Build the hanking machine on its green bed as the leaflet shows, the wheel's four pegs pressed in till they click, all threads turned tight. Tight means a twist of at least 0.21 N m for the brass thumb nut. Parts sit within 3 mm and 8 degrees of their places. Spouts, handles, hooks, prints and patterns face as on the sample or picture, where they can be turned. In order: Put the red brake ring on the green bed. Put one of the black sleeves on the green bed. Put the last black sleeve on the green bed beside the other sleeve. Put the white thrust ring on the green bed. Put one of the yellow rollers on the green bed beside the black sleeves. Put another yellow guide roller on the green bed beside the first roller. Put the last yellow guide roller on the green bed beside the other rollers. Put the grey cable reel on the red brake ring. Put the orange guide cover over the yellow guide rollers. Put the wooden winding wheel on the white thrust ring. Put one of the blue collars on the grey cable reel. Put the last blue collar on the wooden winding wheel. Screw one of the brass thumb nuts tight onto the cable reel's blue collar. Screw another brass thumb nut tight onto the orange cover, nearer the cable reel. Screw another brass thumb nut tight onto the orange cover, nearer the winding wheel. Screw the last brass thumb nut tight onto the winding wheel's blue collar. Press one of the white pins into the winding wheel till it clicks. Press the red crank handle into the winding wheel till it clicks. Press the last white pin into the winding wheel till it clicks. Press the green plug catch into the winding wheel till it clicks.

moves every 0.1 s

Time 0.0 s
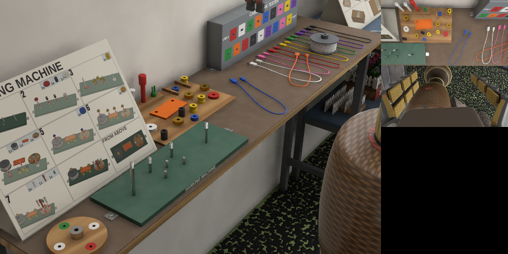C530 R550610590500600501556499583132e607499514

R501499499
B503496500
B511486500
B520475500
R501500506 B525469501
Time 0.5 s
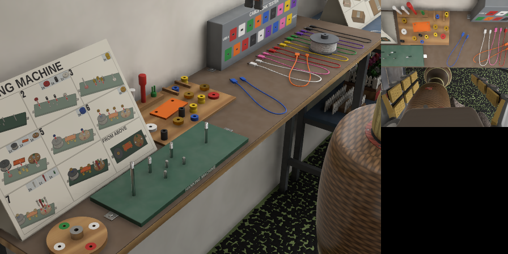C530 R549610598500600501556499583132e607499521

B522472501
B513483500
hold
hold
hold
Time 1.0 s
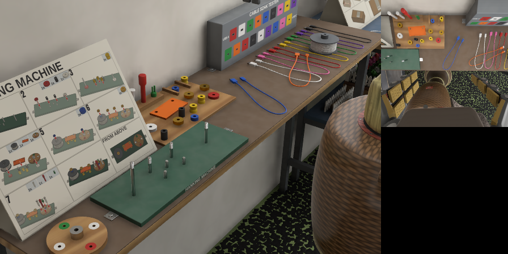C530 R549610605500600501555499583132e607499528

hold
hold
hold
hold
hold
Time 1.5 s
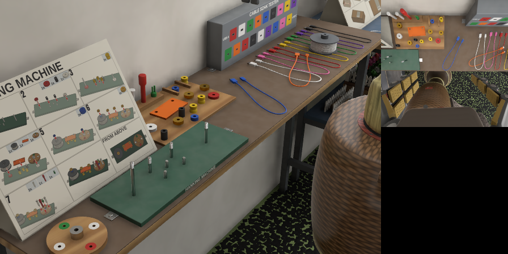C530 R549611606500600501556500583132e606499530

hold
hold
R498500501500500500460
R495503502500500500460
R490512503500498500460
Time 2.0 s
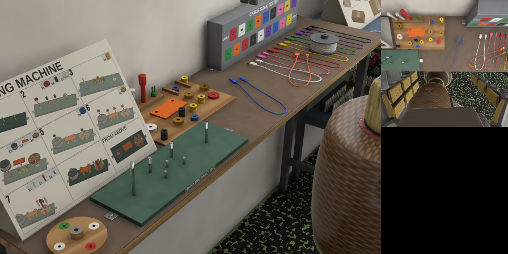C530 R547612607500600501555499583132e605500531

R486522504500496500500
R481533506500492500500
R477541507500487501460
R476545507500484501460
R476546507501483501460
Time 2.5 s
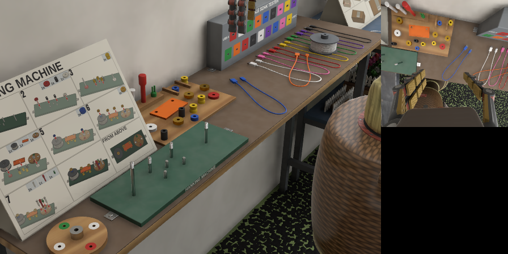C530 R536631610501600500538500593096e594505543

R476546507501483501460
R477545507501484501460
R477545507500484501460
R477545507500484501462
R478544507501484501500
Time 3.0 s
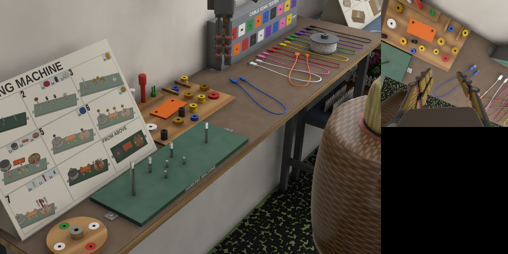C530 R523656614501600500510500600062e578516557

R481541506501486502500
R487536504501491501500
R493530502501496501500
R497520501
R500512500
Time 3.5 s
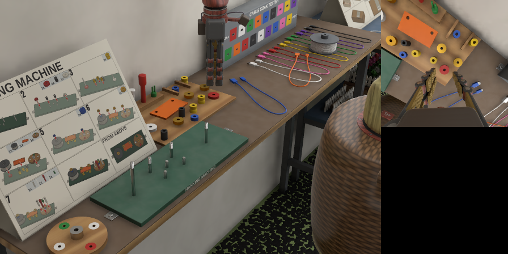C530 R517672616500600501498499600045e568526565

R501505499
R501501499
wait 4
R502497499
hold
hold
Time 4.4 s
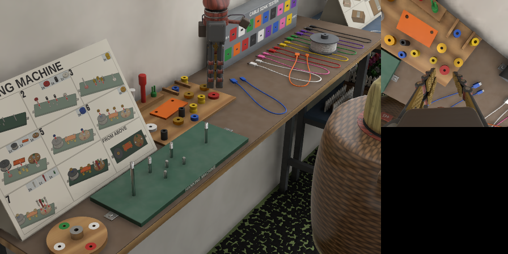C530 R518672616500600501499499600045e568526565

hold
hold
R500505500
R500512500
R500519500
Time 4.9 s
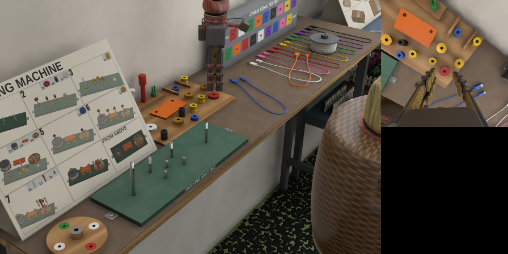C530 R517676616500600501499499600045e567528566

R500520500
R501517499
R501511499
hold
hold
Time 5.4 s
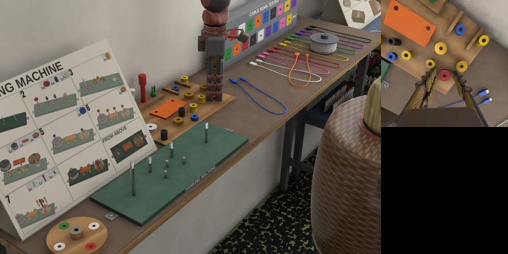C530 R517683616500600501499499600045e564532569

R500498500
R501499500500500500460
R501499500500500500460
R501498499500500500460
hold
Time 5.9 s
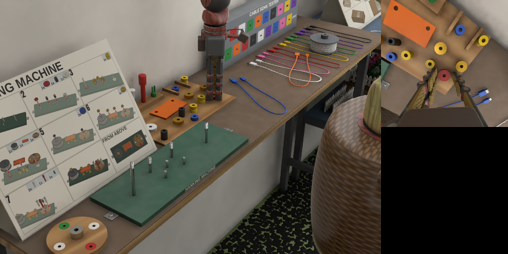C530 R517683616500600501499499600036e564533569

R501498499500500500460
hold
hold
hold
R500495500
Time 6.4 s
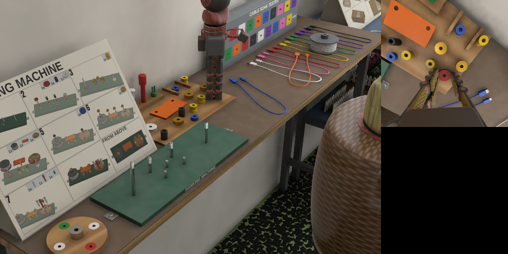C530 R517683616500600501499499600031e564532569

R500489500
R501481500
R501475499
R501475499
R501481499
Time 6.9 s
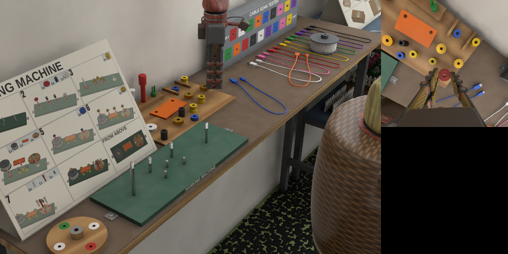C530 R517673616500600501499499600031e567528566

R501489500
R500495500
hold
hold
hold
